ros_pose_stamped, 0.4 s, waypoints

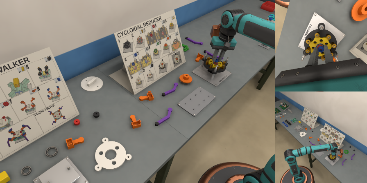R 619 -64 97, 0 1 -100, 43 91 1, 19. Base. Camera -38 772 741, 63 -36 -69, -43 -90 7
pose: {position: {x: 0.6195, y: -0.0638, z: 0.0966}, orientation: {x: 0.218, y: 0.976, z: 0.003, w: 0.001}}
gripper: {position: 0.0191}
base: {forward: 0.0000, left: 0.0000, turn_left: 0.000}

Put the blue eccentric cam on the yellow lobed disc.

pose: {position: {x: 0.6192, y: -0.0645, z: 0.0885}, orientation: {x: 0.219, y: 0.976, z: 0.003, w: 0.000}}
gripper: {position: 0.0000}
base: {forward: -0.0001, left: 0.0000, turn_left: 0.000}
